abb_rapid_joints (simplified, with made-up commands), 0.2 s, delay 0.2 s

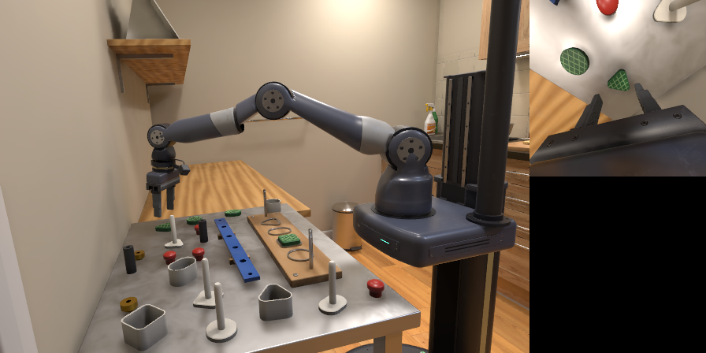R joints 23 72 26 -1 75 7, 696 -274 64, 10 -6 -99, 50 87 0, 61. Torso joints 529. Base. Camera 644 725 342, -26 -95 -20, -96 27 -6
MoveAbsJ [23.0,72.1,26.2,-1.1,75.0,7.1], v10, fine, tool0;
g_MoveTo 60.9;
Set_torso [529.2];
Set_base [0.0,0.0,0.0];

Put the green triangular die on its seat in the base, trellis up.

MoveAbsJ [23.1,73.4,25.8,-1.0,73.6,7.3], v30, fine, tool0;
Set_base [-0.1,0.2,0.0];
